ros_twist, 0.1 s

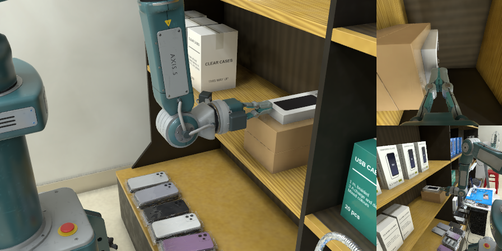R 541 -285 125, 100 -9 0, 0 1 100, 0. Camera 29 -901 488, 42 79 -46, 88 -47 -1

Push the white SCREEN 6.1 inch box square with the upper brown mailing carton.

twist: {linear: {x: -0.145, y: 0.023, z: 0.031}, angular: {x: 0.00, y: 0.00, z: 0.00}}
gripper: {position: 0.000}
